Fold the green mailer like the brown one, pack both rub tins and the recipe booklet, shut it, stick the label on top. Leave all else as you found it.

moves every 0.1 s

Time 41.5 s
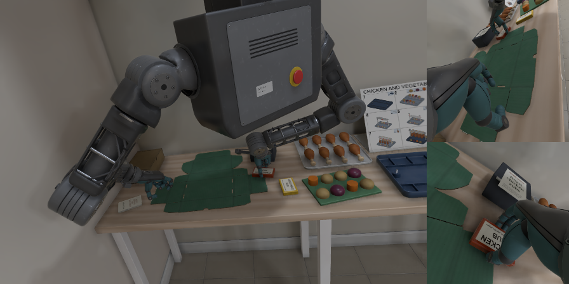C526 R529670503500600500534500594053t515514625i523581625m506581625r490541559e609599478 L420658470510599507416513447027t516482606i516424608m506456574r490460566e408585373

R501488501501499500500t502533492i499481497m500483496
R503479501501496500500t502532492i499482497r500501498
R508481501500490500500t502531493m500484497
R513490500500484500500t502530493i499483498m500485497r500501499
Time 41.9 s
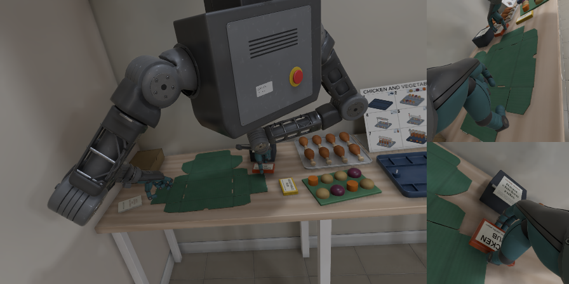C526 R530664504500600500528500596053t515513625i524581625m506581625r490542556e613596480 L420658470510599507416513447027t516482606i516424608m506456574r490460566e408585373

R515497499500481500500e524475520
R514499499499481500500t502529494
R514499500499481500500i498484498
R515500499500481500500
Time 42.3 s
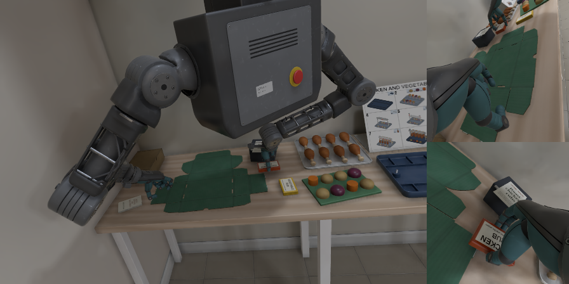C526 R536663503500600500502500600053t515513625i524581625m507581625r490543556e622585488 L420658470510599507416513447027t516482606i516424608m506456574r490460566e408585373

R515500498500481500500
R514500499500481500500
R514500500500480500500t502530493i499483497
R515500499499480500500
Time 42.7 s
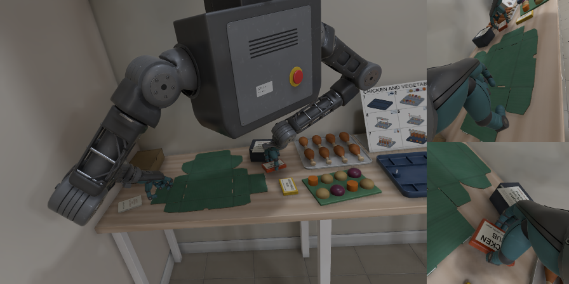C526 R542663503500600500474500597053t515513624i524581625m507581625r490543556e629574494 L420658470510599507416513447027t516482606i516424608m506456574r490460566e408585373

R515500499499481500500t502531493
R514500500500481501500t503532492m499484496
R514501500500481501500
R514502499500482500500
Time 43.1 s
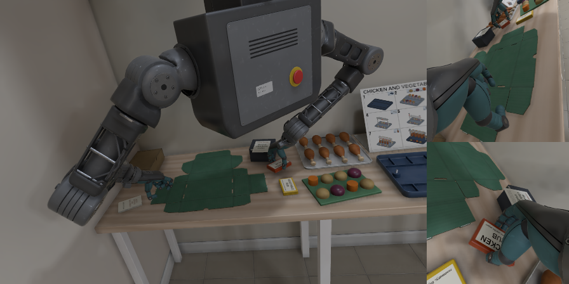C526 R548663502500600500449500586053t515513624i524581625m506581625r490543556e633562500 L420658470510599507416513447027t516482606i516424608m506456574r490460566e408585373

R511510499500485500500
R508517499500490500500
R504514500499495500500
Rt502531494m500485497
